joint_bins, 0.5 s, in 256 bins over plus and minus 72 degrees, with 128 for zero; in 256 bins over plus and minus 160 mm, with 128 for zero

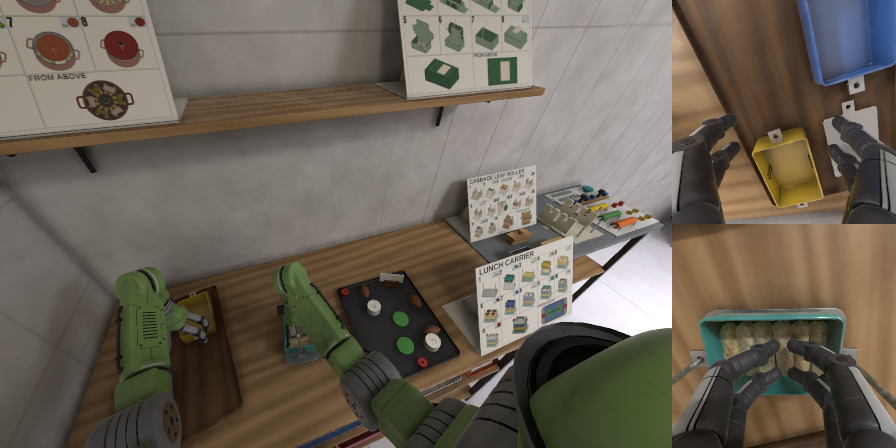R joints -18 10 32 56 138 121 -15, 535 -46 906, 0 0 -100, -99 14 0, 7, tips 18 -11 146, 18 11 147, -18 11 147, -18 -11 146. L joints 10 18 36 46 137 124 28, 591 287 951, 0 0 -100, 16 99 0, 106, tips 18 62 147, 18 -61 147, -18 -61 147, -18 61 147. Torso joints 832. Base. Camera 115 -26 1688, 72 -25 -65, -32 -95 0

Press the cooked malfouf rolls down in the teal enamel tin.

130 135 123 122 130 124 129 14 128 128 129 128 128 128 128 128 128 128 128 128 128 128 128 128 128 128 128 215 128 128 128 128 128 128 128 128 128 128 128 128 128 128 128 128
